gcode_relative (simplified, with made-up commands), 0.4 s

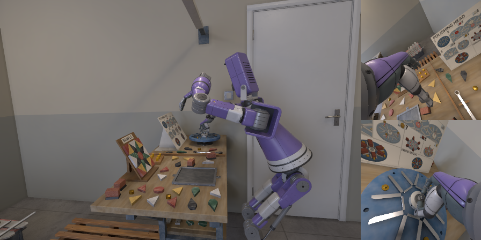R 426 -443 90, -1 0 -100, 80 -61 -1, 13, tips 17 27 106, 18 67 108, 7 43 68, -10 41 60. L 478 -79 343, 0 0 -100, -100 0 0, 96, tips 15 12 123, 21 -106 124, 4 -106 125, -13 -107 122. Base. Camera 228 1347 480, 22 -96 -15, -98 -21 -5

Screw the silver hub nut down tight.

T1 G91 G1 X1.2 Y0.6 Z0.2 A-0.4 B-0.1 C38.3 S14.0
T1 M100 (middle) 0.0 1.2 3.8
T1 M100 (ring) 0.1 -0.2 2.0
